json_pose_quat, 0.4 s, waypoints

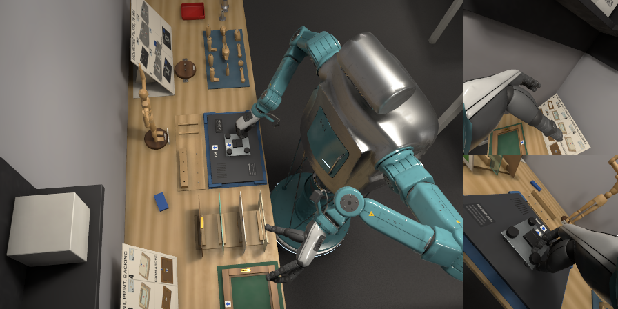R 290 -290 55, -2 0 -100, 100 -10 -2, 0, tips 2 36 124, 29 59 125, 7 44 70. L 510 309 608, 79 -37 -49, -37 -92 11, 96, tips 15 12 123, 21 -106 124, 4 -106 125. Base. Camera 705 472 1591, -19 -40 -90, -92 38 3
{"right": {"position": [0.290, -0.290, 0.055], "rotation": [0.008, -0.741, -0.672, 0.008], "gripper": 0.000, "thumb": [0.002, 0.036, 0.124], "index": [0.029, 0.059, 0.125], "middle": [0.007, 0.044, 0.070]}, "left": {"position": [0.510, 0.309, 0.608], "rotation": [0.140, 0.853, -0.136, 0.484], "gripper": 0.096, "thumb": [0.015, 0.012, 0.123], "index": [0.021, -0.106, 0.124], "middle": [0.004, -0.106, 0.125]}, "base": [0.000, 0.000, 0.000]}

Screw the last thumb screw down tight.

{"right": {"position": [0.288, -0.288, 0.055], "rotation": [0.010, -0.739, -0.673, 0.008], "thumb": [0.014, 0.043, 0.123], "index": [0.022, 0.049, 0.121]}, "left": {"position": [0.510, 0.310, 0.608], "rotation": [0.141, 0.854, -0.135, 0.483]}}
